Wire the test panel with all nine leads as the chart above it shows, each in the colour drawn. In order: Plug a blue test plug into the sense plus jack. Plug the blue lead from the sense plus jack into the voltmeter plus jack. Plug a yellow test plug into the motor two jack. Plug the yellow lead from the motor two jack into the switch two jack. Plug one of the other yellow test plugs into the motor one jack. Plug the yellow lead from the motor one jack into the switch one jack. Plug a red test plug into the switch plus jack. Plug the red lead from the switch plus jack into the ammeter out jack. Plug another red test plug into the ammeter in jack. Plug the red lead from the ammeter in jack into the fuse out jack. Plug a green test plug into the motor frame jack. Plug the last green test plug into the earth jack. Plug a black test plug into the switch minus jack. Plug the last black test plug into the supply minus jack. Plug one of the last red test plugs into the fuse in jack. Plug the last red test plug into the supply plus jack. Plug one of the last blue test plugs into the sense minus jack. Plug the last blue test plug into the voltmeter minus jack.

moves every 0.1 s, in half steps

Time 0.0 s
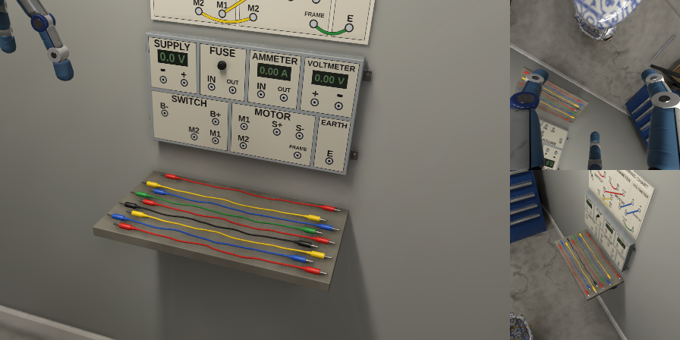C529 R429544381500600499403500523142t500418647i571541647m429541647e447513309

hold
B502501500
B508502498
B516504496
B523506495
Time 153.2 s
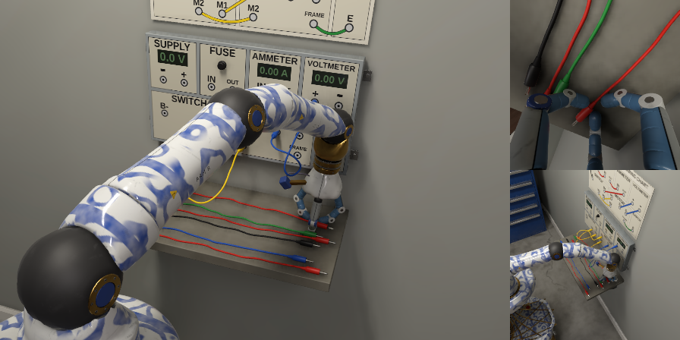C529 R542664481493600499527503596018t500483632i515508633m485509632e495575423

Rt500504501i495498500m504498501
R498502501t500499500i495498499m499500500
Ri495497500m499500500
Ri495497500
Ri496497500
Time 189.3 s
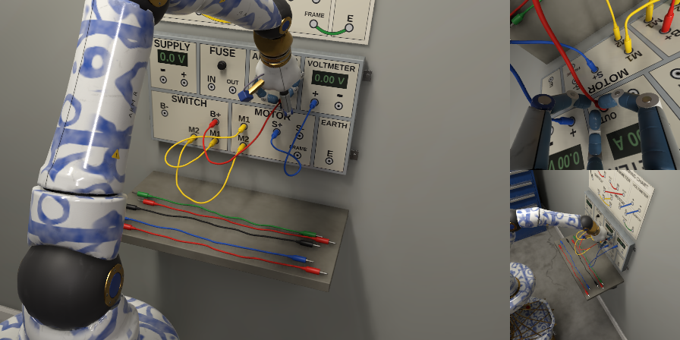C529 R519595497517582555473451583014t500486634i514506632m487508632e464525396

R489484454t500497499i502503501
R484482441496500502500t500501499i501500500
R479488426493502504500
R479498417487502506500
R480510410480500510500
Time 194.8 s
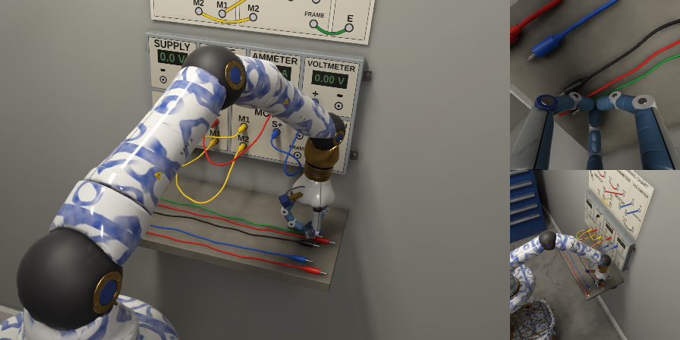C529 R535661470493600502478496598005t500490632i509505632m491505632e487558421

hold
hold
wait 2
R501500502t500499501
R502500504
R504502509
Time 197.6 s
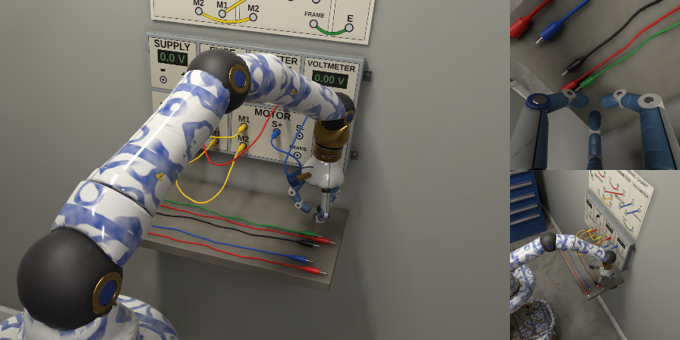C529 R540652474494600502485497599019t500482632i515509632m485508632e489559420

R512512479498520501500
R508508485498514501500
R503504492
R501500497500502500500
hold
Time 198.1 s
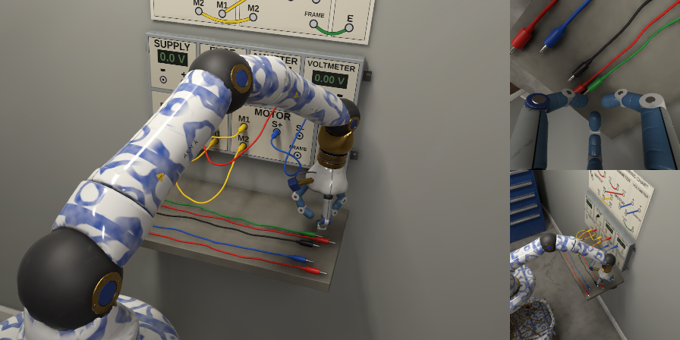C529 R542654471493600502496498600022t500481632i516509632m484509632e489559420

hold
R495504498500496500500t500503500i498499500m502499500
R488506499500490500500t500505500i496498500m504498500
R479510499502482499500t500505500
R474516497502478499500t500504500i496498500m504498500
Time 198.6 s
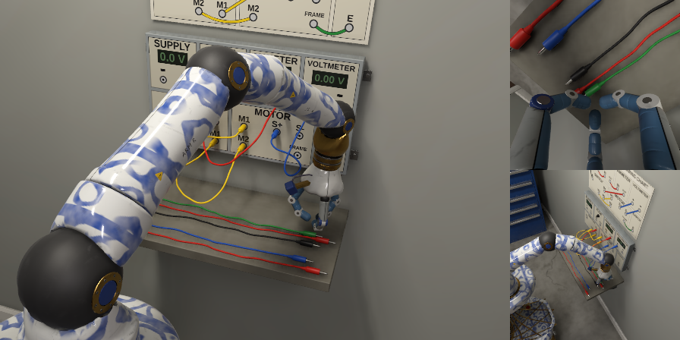C529 R539656470493600502487497599014t500485632i513508632m487508632e488558420

R476520496502480499500t500504500i496498500m504498500
R483520497502486499500t500500499i498499499m502499499
R490516498t500503498i496497497m505497497
R496512500500498500500t500499500i500499500m501500500
Rt500502500i497498499m503498499
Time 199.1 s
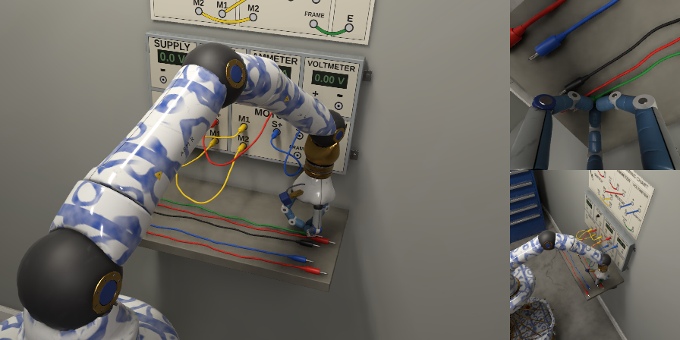C529 R535660470494600502478496598006t500488631i509505631m491505631e487557420

Rt500504498i495497497m504497497
Rt500501501i500501501m499500501
Rt500500501i500500501m500500501
Rt500499502i502502502m498502502
R500502500
R500504500
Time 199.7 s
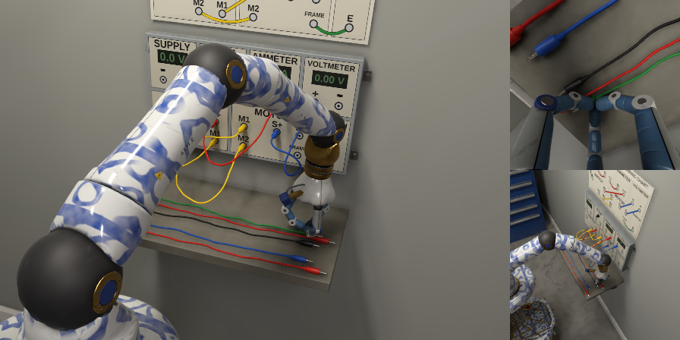C529 R535660470493600502478496598005t500489633i509505632m491505632e487557420

R500506500
R500506500
R500506500
R500498500
R500498500t500499501
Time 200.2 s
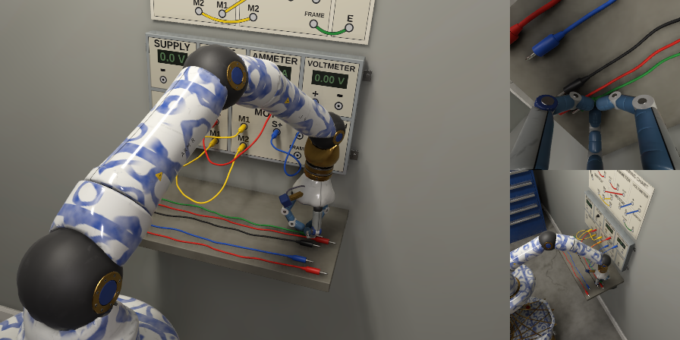C529 R536661470493600502479496598005t500490632i509505632m491506632e487558420

hold
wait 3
R501500502
R502500504
R504502509
R506502513t500499500
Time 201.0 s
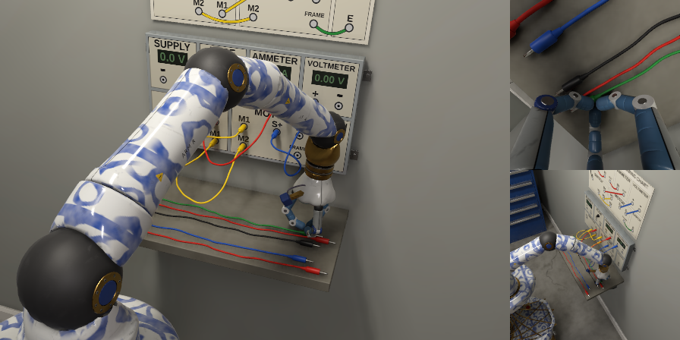C529 R536661471493600502479496598005t500490632i509505632m491506632e488559420

R506500517
R508500521
R510500520t500499501
R508500516
R505496511
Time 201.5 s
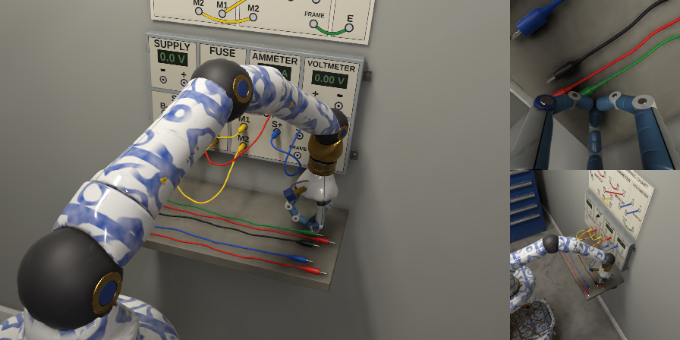C529 R538661476493600502478497598006t500488633i509505632m491506632e489563422

R503490505t500501500
R504478503
R503466501
R502458499
R502458499
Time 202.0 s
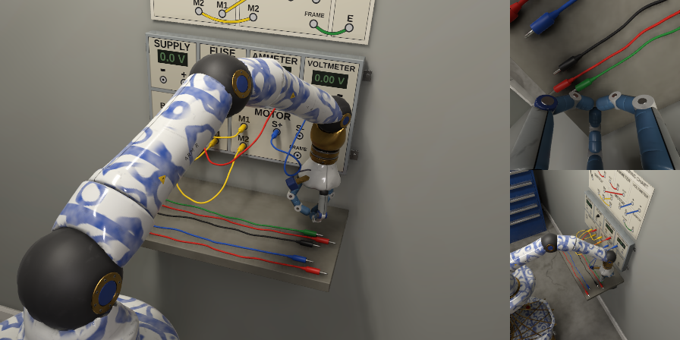C529 R539653476494600503478496598005t500489633i509505632m491506632e489561421

R502472499
hold
hold
hold
R502502495498504501500t500494500i505503501m495503501
R506504490498508501500t500491500i507504501m493504501
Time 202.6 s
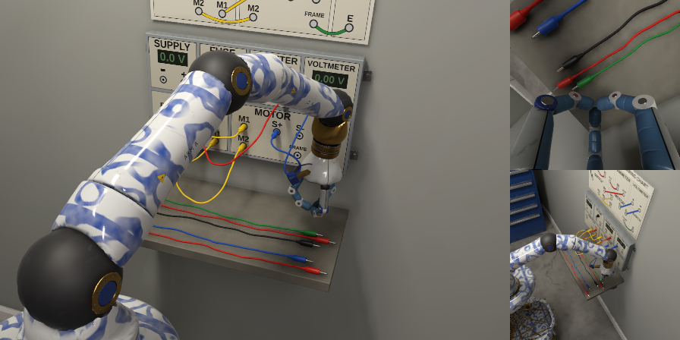C529 R539651476493600502480497598007t500488633i510506632m490506632e489560420

R511508486498514501500
R513512482498518501500i504502500m496502500
R512512483497518499500t500499500
R510508488499514498500
R505502493
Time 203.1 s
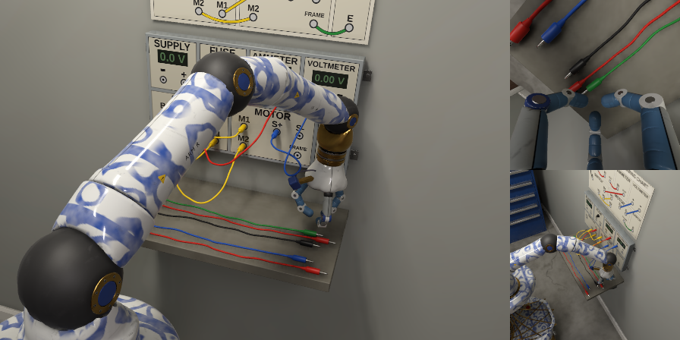C529 R542654472494600501492498600022t500481633i516509633m484510633e490560420

hold
hold
hold
R494502501501496502500t500506500i495497500m505497500
R487506500501490502500
R479512499500484500500
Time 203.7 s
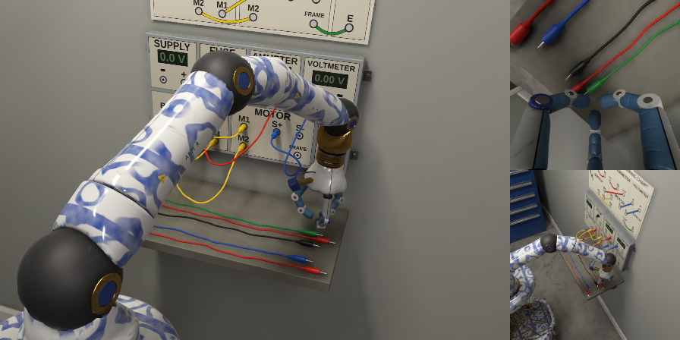C529 R541654472493600502490498600015t500485633i513508633m487508633e490560420

R476516496502480499500t500504500i496498500m504498500
R476518496502482499500t500501499i497498498m503498498
R481518498502486499500t500501500i498499500m502499500
R489516501t500501500i498499499m502499499
R497512499t500503498i496498497m504497497
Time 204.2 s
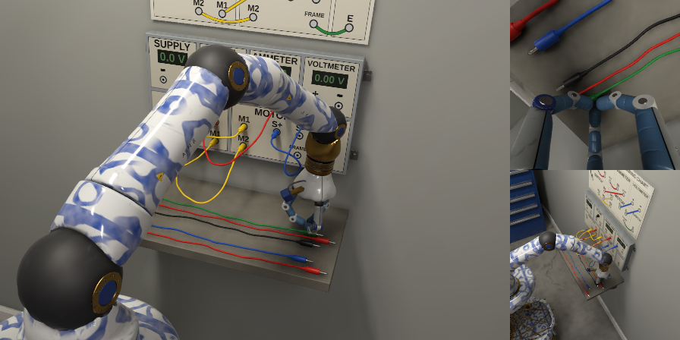C529 R536659471493600502477497597007t500488632i509505632m490506632e488558420

Rt500501500i499500500m501499500
R500502500i501501501m499500501
Ri502501502
hold
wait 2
R500502500
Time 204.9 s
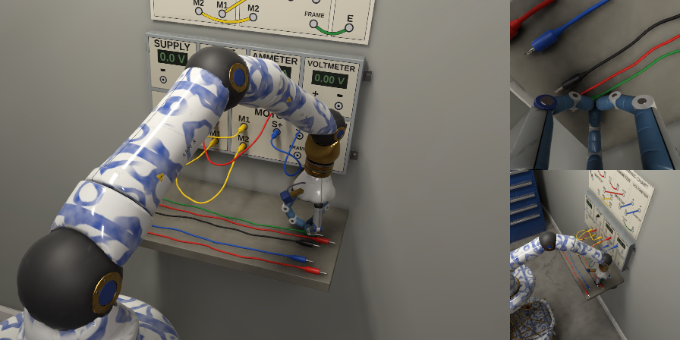C529 R536660471493600502477497597005t500489632i509505632m491505632e488558420

R500504500
R499506498
R499506498
R500506500
R500506500501498502500
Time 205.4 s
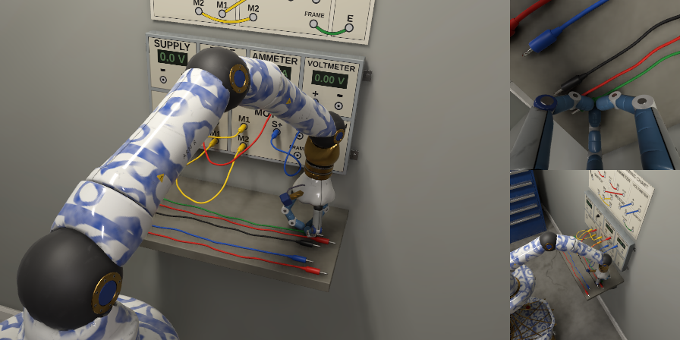C529 R536661471493600502478497597005t500489632i509505632m491505632e488559420

R500498500500500500500
R500498500
R500498500500500500500t500499501
R500500500
R500500500
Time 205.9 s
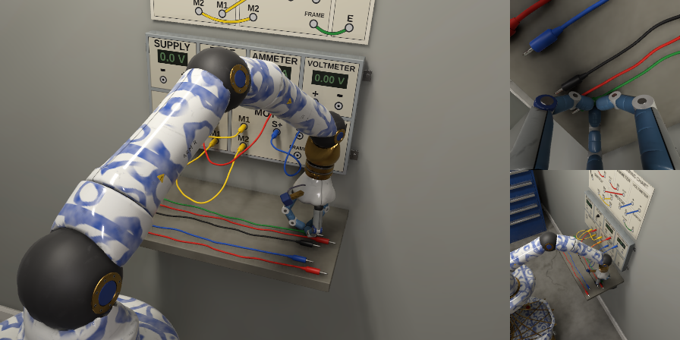C529 R536661471493600502477496597005t500489632i509505632m491505632e488559420

hold
hold
R501500502
R502502504t500500501
R504502507
R506502513
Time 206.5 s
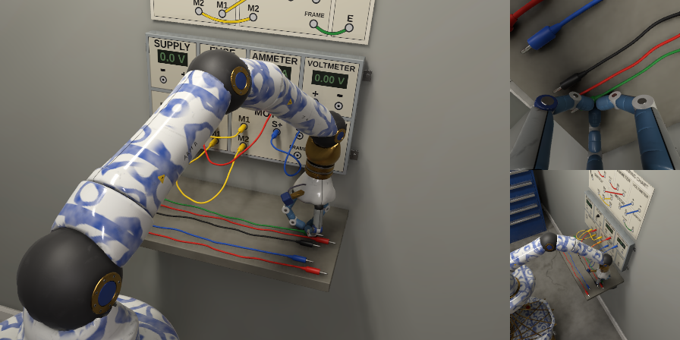C529 R536661472493600502477496597005t500490632i509505632m491505632e489560420

R508500516
R508502516
R507502514
R506500513t500498502
R504496509
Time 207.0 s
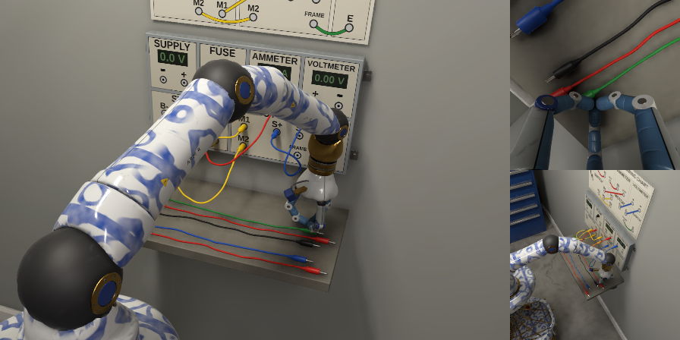C529 R538661476493600502477497597005t500490633i509505632m491505632e490564422

R503490505
R503476501t500499500
R502464499t500500499
R504456498
R504458500
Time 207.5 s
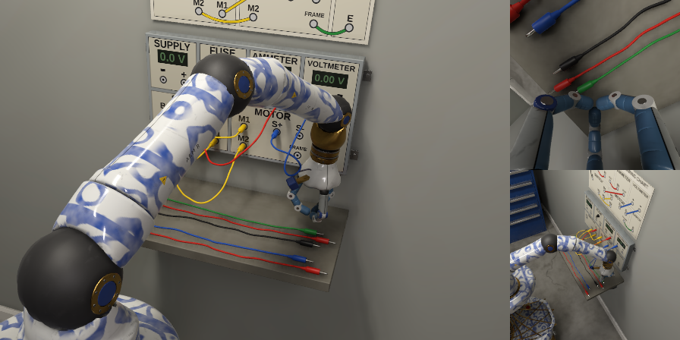C529 R539654476493600502477496597006t500489633i509505632m491505632e490561420

R502476499
hold
hold
R500500500498504501500t500499500i501501500m499501500
R499502498498510501500t500494500i506504500m494504500
R498508496498520501500t500492500i507504500m493504500
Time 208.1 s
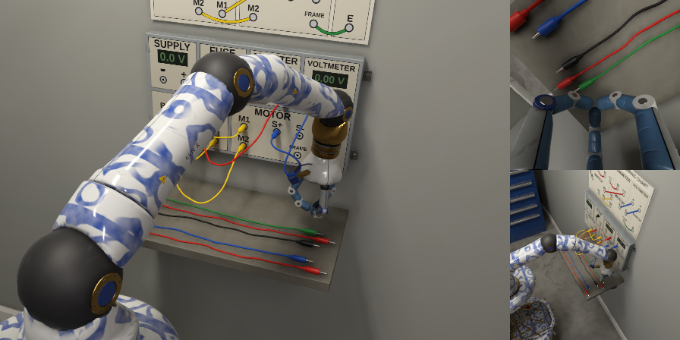C529 R539652476493600502480497598009t500487633i511506632m489506632e490560420

R497510495498528501500t500494500
R497512495498534501500
R496514493498538501500
R496516493496538502500
R496516493496536502500
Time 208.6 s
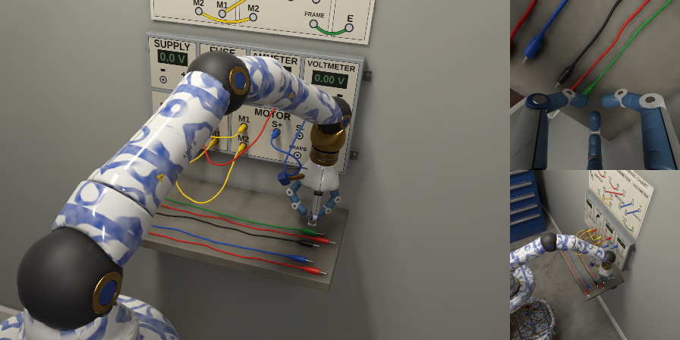C529 R538655475493600502511499599022t500481633i516509633m484509633e488560421

R497520495497530499500
R498522496497522499500
R499524498498512501500
R500524500500506500500
R501520502
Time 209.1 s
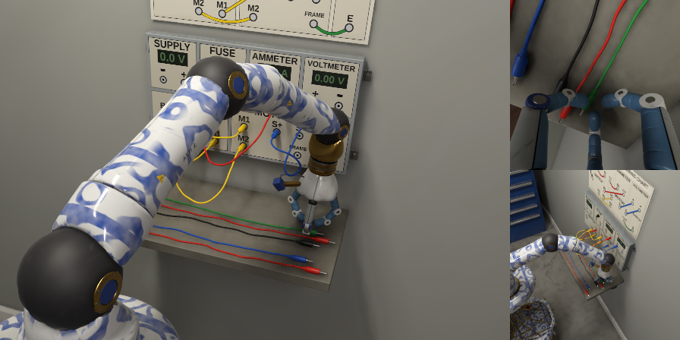C529 R538661474493600501528501596022t500481633i516509633m484509633e488563422

R501514506
R504508512
R504502516
R504496516
R506488513
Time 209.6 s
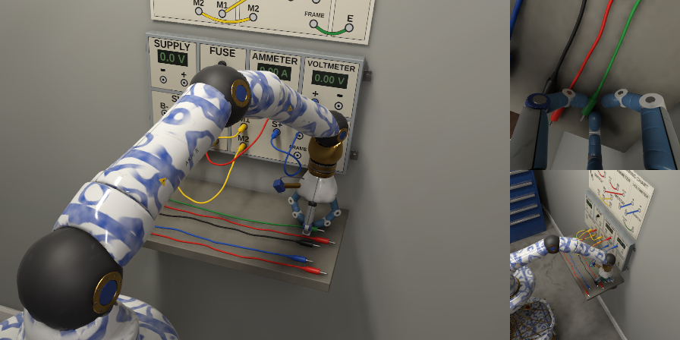C529 R538663476493600501528501596022t500481633i516509633m484509633e489567424

R510478502498496501500
R515472490497492499500
R523472475495484498500
R528474462490478498500
R532480457487476497500
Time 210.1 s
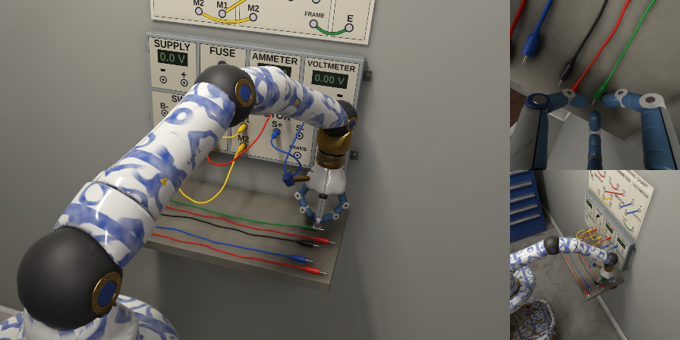C529 R543656473494600497518504598022t500481633i516509633m484509633e491565422

R531484460489476496500
R524490468492482497500
R516492479495488498500e500500500
R506496490
R501498497498498501500
